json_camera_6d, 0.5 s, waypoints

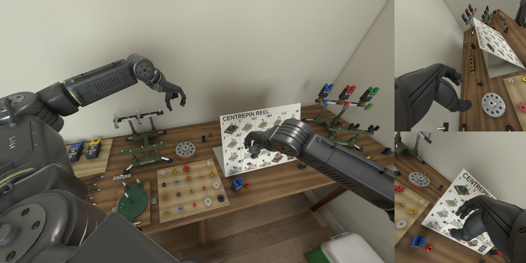R 196 72 540, -1 71 71, -11 -70 70, 30, tips 13 18 104, 20 61 105, 5 61 105, -8 34 55, -18 32 50. L -86 -106 607, 5 74 67, -76 46 -46, 43, tips 13 -11 104, 20 -67 105, 5 -67 106, -8 -34 55, -18 -33 50. Base. Head 30 43. Camera 1475, 0 -73 -69
{"right": {"position": [0.196, 0.072, 0.540], "rotation": [-0.994, 0.070, -0.089, -0.112, -0.703, 0.703], "gripper": 0.030, "thumb": [0.013, 0.018, 0.104], "index": [0.020, 0.061, 0.105], "middle": [0.005, 0.061, 0.105], "ring": [-0.008, 0.034, 0.055], "little": [-0.018, 0.032, 0.050]}, "left": {"position": [-0.086, -0.106, 0.607], "rotation": [0.648, 0.485, -0.588, -0.760, 0.459, -0.459], "gripper": 0.043, "thumb": [0.013, -0.011, 0.104], "index": [0.020, -0.067, 0.105], "middle": [0.005, -0.067, 0.106], "ring": [-0.008, -0.034, 0.055], "little": [-0.018, -0.033, 0.050]}, "base": [0.000, 0.000, 0.000], "head": [0.517, 0.752]}

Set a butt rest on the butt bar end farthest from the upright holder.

{"right": {"position": [0.196, 0.072, 0.538], "rotation": [-0.994, 0.072, -0.088, -0.113, -0.703, 0.702], "gripper": 0.031, "thumb": [0.013, 0.018, 0.104], "index": [0.020, 0.061, 0.105], "middle": [0.005, 0.061, 0.105], "ring": [-0.008, 0.034, 0.055], "little": [-0.018, 0.032, 0.050]}, "left": {"position": [-0.086, -0.105, 0.605], "rotation": [0.648, 0.486, -0.586, -0.760, 0.460, -0.459], "gripper": 0.044, "thumb": [0.013, -0.012, 0.104], "index": [0.020, -0.067, 0.105], "middle": [0.005, -0.067, 0.106], "ring": [-0.008, -0.034, 0.056], "little": [-0.017, -0.033, 0.050]}, "base": [-0.010, -0.098, -0.100], "head": [0.516, 0.752]}
